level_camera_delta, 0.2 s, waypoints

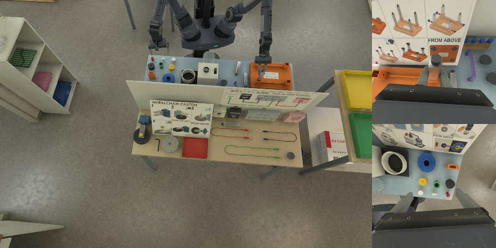R -205 1316 1062, 0 100 0, -99 0 -12, 110. L 543 1407 942, 1 74 -68, -99 10 9, 25. Base. Camera 1570, -1 93 36, 100 1 0

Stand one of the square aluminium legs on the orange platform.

R500500500 L500508500500500500475 B500500500
